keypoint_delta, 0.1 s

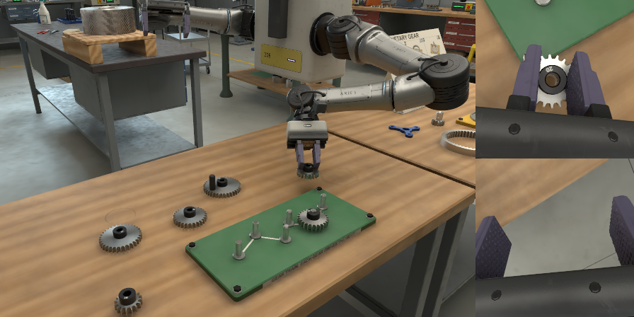R -189 138 1077, 3 89 -45, -96 -10 -26, 94. L 168 416 851, -1 61 -79, -100 0 1, 26. Base. Camera 493, 0 43 90, 100 1 0

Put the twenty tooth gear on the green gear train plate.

R500500500 L489470459487500506462500497
